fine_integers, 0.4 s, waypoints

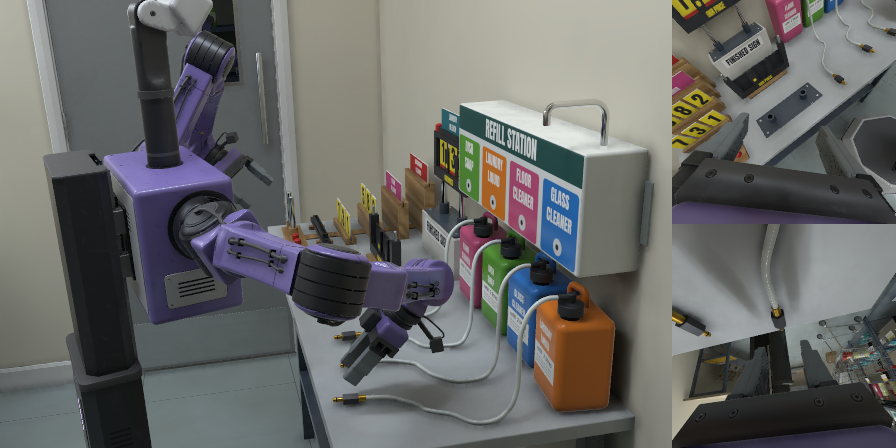R 273 -303 74, -61 24 -75, -37 -93 0, 46. L 355 378 229, 59 -46 -66, -79 -49 -36, 94. Base. Camera -217 -1312 716, 40 86 -31, 90 -44 -5
27303,-30345,7376,-27733,5339,10382,4556,35523,37761,22860,23398,-15487,12653,9400,0,0,0

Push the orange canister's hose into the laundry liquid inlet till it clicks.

27533,-30293,3202,-27766,5487,10263,4556,35513,37766,22862,23394,-15488,12657,9400,2,0,0
